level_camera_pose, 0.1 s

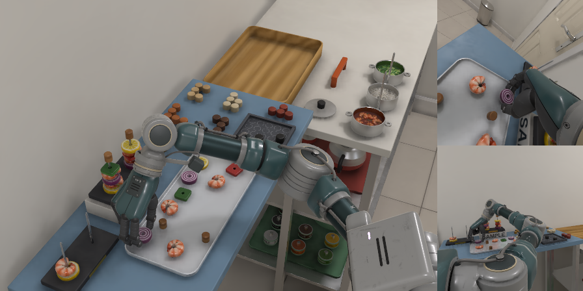R -158 931 805, 0 100 1, -50 0 -87, 34, tips 16 21 125, 23 70 125, 7 70 126, -9 40 60, -21 39 55. Base. Camera 957, 0 65 76, 100 0 0
R460733451500600501450500413034t500500500i500500500m500500500r500500500l500500500 B500500500

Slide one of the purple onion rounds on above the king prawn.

R460726450500600501442500418019t500507499i500498500m500496499r500500498l500500499
